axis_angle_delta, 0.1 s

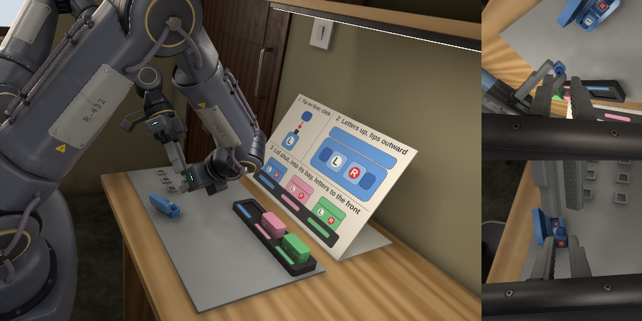R 426 -12 106, -19 68 -71, 97 26 -1, 15. L 420 32 133, 17 -66 -73, 65 64 -42, 20. Base. Camera 131 -673 531, 49 76 -43, 87 -48 13

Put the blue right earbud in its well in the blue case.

right position: -0.2 0.4 -1.0; rotation: -0.93 -0.36 0.09 5.4; gripper: 1.0
left position: 2.5 4.3 1.7; rotation: 0.62 0.57 0.54 16.8
base: 0.0 0.0 0.0
